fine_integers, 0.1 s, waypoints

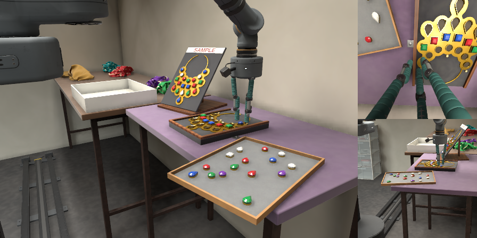R 701 -7 59, 0 0 -100, -71 70 0, 28. Camera 98 -652 325, 46 84 -30, 87 -49 -3
70095,-674,5913,12173,-28950,-76,2765

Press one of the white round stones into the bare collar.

68300,-7476,6506,12015,-28993,-113,2762
